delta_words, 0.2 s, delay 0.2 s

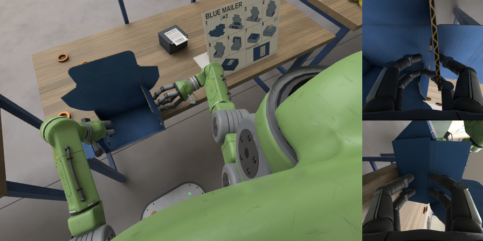R -91 620 401, -87 26 -41, -24 -96 -11, 32, tips 18 -25 146, 18 23 146, -18 21 146, -18 -25 147. L -303 656 285, 6 91 40, -91 21 -35, 28, tips 19 36 145, 18 -9 143, -18 -8 143, -18 7 143. Base. Camera 1487, 0 89 46, 100 0 0

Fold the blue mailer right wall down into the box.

R down 1 tipaway 0 close 1t500500500i500499501m500502501r500500500 L down 2 tipaway 0 open 35t500530498i500495503m500513493r500487493 B500500500
